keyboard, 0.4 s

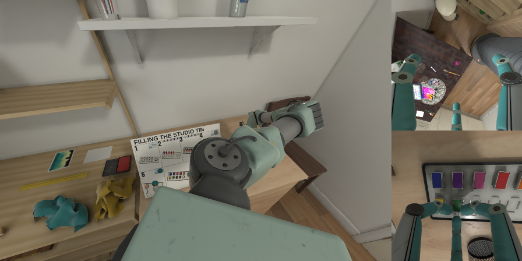R 296 656 575, -8 99 6, 94 10 -32, 15, tips 0 -16 132, 13 7 132, -13 7 132. L -467 217 -359, 0 100 0, 27 0 96, 142, tips 0 82 147, 71 -41 147, -71 -41 147. Base. Head -74 42. Camera 684, 0 67 74, 100 0 0

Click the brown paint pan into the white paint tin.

R> a1 r5 w1 z16 thumb 0 -8 0 index 8 5 1 middle -8 5 1
